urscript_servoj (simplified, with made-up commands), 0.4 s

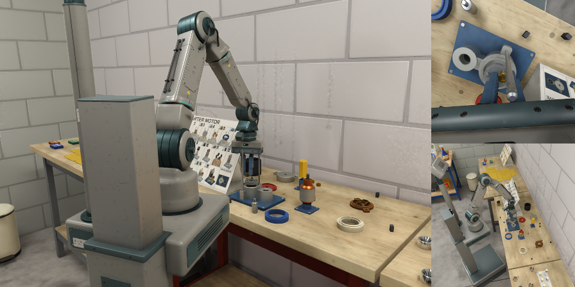R joints -5 27 -22 123 13 37 -30, 440 -95 105, -9 -1 -100, -8 100 0, 15. Torso joints 579. Base. Camera -725 -473 500, 89 39 -22, 39 -92 -3
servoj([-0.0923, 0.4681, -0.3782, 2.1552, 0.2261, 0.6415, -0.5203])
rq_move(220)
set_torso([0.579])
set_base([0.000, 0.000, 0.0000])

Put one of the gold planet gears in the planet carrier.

servoj([-0.0848, 0.4854, -0.3689, 2.1577, 0.2356, 0.6221, -0.5272])
rq_move(255)
set_base([0.000, 0.000, -0.0003])
